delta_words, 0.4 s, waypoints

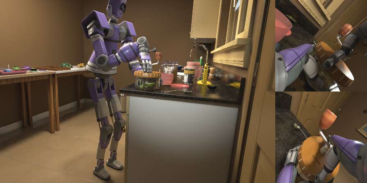R 62 103 1102, 2 100 -8, 11 -8 -99, 96, tips 10 -37 105, 21 131 106, 6 135 106, -12 130 104. L 69 147 1113, -38 19 -91, -92 0 38, 96, tips 15 34 108, 21 -126 110, 4 -126 112, -13 -123 112. Base. Camera 1099, 1 19 98, 100 -4 0

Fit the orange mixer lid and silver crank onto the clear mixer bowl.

R right 2 down 6 near 2 ccw 1t527502499i497495503m492483508r499500500 L left 1 down 1 near 2 tipaway 1t501499501i500506503m500502501r500505502 B500500500
